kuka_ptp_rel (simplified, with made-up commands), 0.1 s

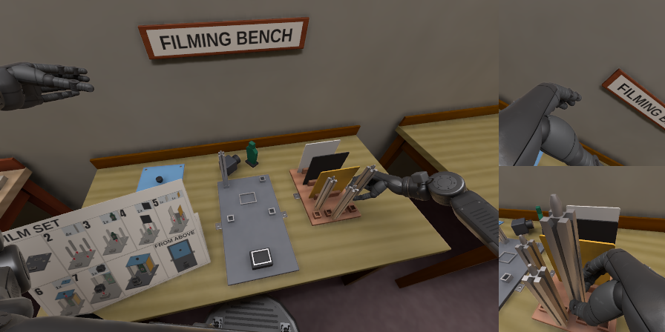R joints 21 60 -29 84 110 -51 -11, 453 -316 138, -16 63 -76, 97 24 0, 16, tips 15 29 124, 24 59 126, 7 60 125, -10 42 56, -22 42 51. L joints 23 48 29 120 64 -83 84, 455 385 496, 59 -73 -34, -74 -66 12, 96, tips 15 12 123, 21 -106 124, 4 -106 125, -13 -107 122, -28 -104 102. Torso joints 381. Base. Head 4 49. Camera 69 5 690, 65 5 -75, 7 -100 0

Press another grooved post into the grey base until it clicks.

R: PTP_REL {A1 2.03, A2 2.73, A3 -1.23, A4 2.57, A5 0.09, A6 1.11, A7 4.22}
R: GRIP(0.8)
